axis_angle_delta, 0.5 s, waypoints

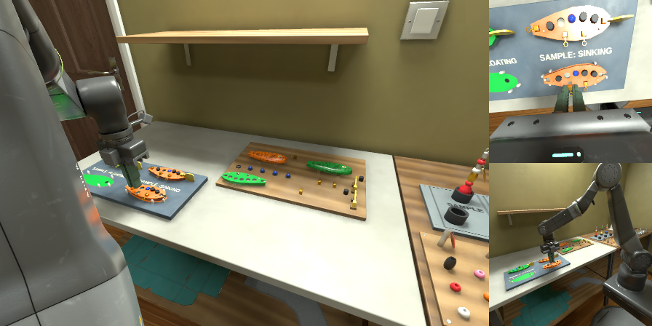R 414 342 64, 0 -1 -100, -2 -100 1, 7. Base. Camera 67 -121 421, 78 34 -53, 38 -93 -3

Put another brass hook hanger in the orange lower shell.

position: -0.1 0.0 -0.4; rotation: 0.68 0.55 0.48 0.2; gripper: 0.0
base: 0.0 0.0 0.0
